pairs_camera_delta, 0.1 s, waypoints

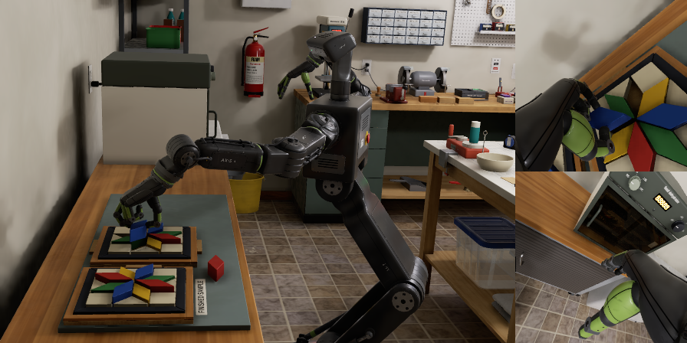R 147 -288 2511, -3 97 25, -100 -4 5, 96, tips 15 -12 123, 21 106 124, 4 106 125, -13 107 122, -28 104 102. L -282 139 1556, -3 97 25, 100 1 9, 18, tips 17 -24 107, 17 -69 107, 7 -45 63, -10 -43 56, -22 -42 51. Base. Camera 615, 4 -97 -25

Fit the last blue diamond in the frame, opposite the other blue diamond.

R: position x=+0 y=+0 z=+1 rotation rx=+0.1 ry=+0.2 rz=+0.3 thumb thumb_x=+0 thumb_y=+0 thumb_z=+0 | L: position x=+0 y=+6 z=+1 rotation rx=+1.5 ry=+0.8 rz=-0.1 grip=-15 thumb thumb_x=+1 thumb_y=-7 thumb_z=-2 index index_x=+1 index_y=+6 index_z=-2 middle middle_x=+0 middle_y=+0 middle_z=+0 ring ring_x=+0 ring_y=+0 ring_z=+0 little little_x=+1 little_y=+1 little_z=+1 | base forward=+0 left=+0 turn_left=+0.0
